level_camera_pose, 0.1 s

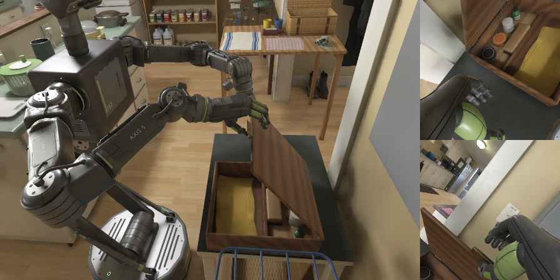R 90 420 607, 57 82 10, 80 -58 14, 33, tips 15 22 124, 21 71 125, 4 71 125, -13 71 122, -28 73 109. L 89 607 851, -34 94 4, -80 -31 52, 59, tips 15 -10 124, 21 -84 125, 4 -84 125, -12 -85 122, -28 -87 109. Base. Camera 761, -3 60 80, 100 5 0
R522605402557582510580442514033t500500500i500500500m500500500r500500500l500500500 L522652463466594504420469552059t500500500i500500500m500500500r500500500l500500500 B500500500

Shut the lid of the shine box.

R512614403554583514581444520032t500501501r500501500l500501500 L522652463466594504420469552060
